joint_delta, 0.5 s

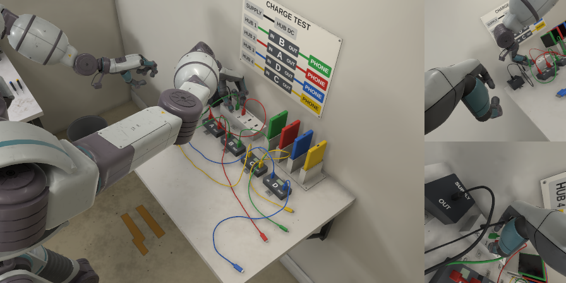R joints 81 -16 -88 34 27 -79 49, 841 169 873, -6 -51 -86, 100 0 -7, 21, tips 21 29 153, 22 87 155, 9 55 92. L joints 104 83 -133 111 -64 -27 145, 613 438 933, 56 -15 -82, -79 22 -58, 13, tips 24 -34 133, 26 -81 135, 9 -55 93. Torso joints 543. Base. Camera 73 -696 1882, 41 55 -73, 80 -60 0

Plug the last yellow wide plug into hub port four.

R515487512496503484490499t500499500i500500500m500499502 L499499500499499499502501t499500499i500500500m500500500 B500500500
